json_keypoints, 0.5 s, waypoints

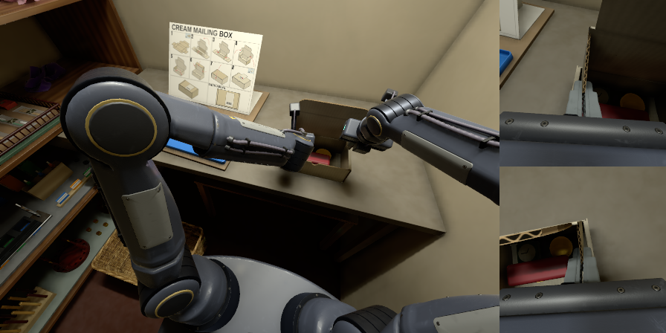R 527 -167 129, 55 -3 -83, -11 -99 -3, 2. L 529 17 116, 84 4 -54, 8 -100 4, 2. Base. Head 16 52. Camera 44 20 545, 59 17 -79, 28 -96 0
{"right": {"points": [461.1, -162.7, 229.3, 528.7, -155.7, 129.8, 526.2, -177.7, 129.0]}, "left": {"points": [427.6, 12.2, 180.0, 529.6, 6.4, 116.1, 527.9, 28.4, 115.2]}, "base": [0.0, 0.0, 0.000], "head": [0.279, 0.907]}

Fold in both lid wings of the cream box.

{"right": {"points": [418.7, -164.8, 176.8, 513.2, -157.7, 102.5, 511.9, -177.7, 101.6]}, "left": {"points": [401.8, 14.4, 119.3, 518.4, 7.4, 90.1, 517.7, 27.4, 89.2]}}
